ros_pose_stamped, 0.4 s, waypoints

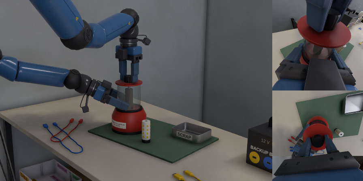R 601 8 216, 0 0 -100, 19 -98 0, 47. L 590 16 118, 71 -57 -41, -63 -78 0, 94. Base. Camera -302 -1194 570, 59 76 -26, 79 -62 0
right_pose: {position: {x: 0.6006, y: 0.0076, z: 0.2163}, orientation: {x: 0.995, y: 0.096, z: 0.001, w: 0.002}}
right_gripper: {position: 0.0466}
left_pose: {position: {x: 0.5905, y: 0.0164, z: 0.1176}, orientation: {x: 0.793, y: -0.279, z: 0.512, w: 0.180}}
left_gripper: {position: 0.0940}
base: {forward: 0.0000, left: 0.0000, turn_left: 0.000}

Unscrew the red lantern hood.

right_pose: {position: {x: 0.6020, y: 0.0077, z: 0.2149}, orientation: {x: 0.994, y: -0.108, z: 0.001, w: 0.002}}
left_pose: {position: {x: 0.5887, y: 0.0170, z: 0.1095}, orientation: {x: 0.797, y: -0.282, z: 0.504, w: 0.177}}
base: {forward: 0.0000, left: 0.0001, turn_left: 0.000}
